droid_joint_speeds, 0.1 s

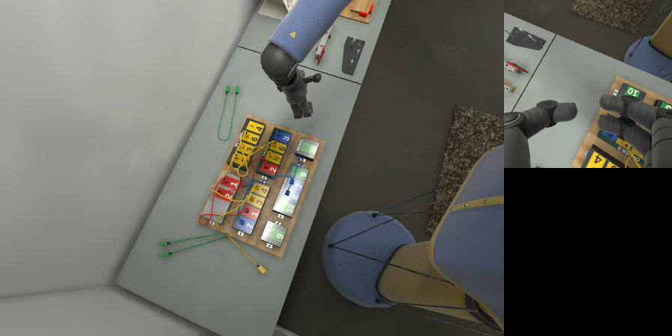R joints 109 6 -135 101 -68 21 47, 679 -95 1089, -17 -37 -91, -63 75 -18, 27, tips 0 -26 158, 15 24 160, -15 24 160. Torso joints 936. Base. Camera 444 428 2005, 23 -22 -95, -79 -61 -5

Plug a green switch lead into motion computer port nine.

[-0.24, 0.31, 0.42, -0.16, -0.26, -0.62, 0.70, 0.82, 0.000, 0.000, 0.000, 0.000, 0.000, 0.000, 0.000, 0.000, 0.000, 0.009, 0.000, 0.000, 0.00]
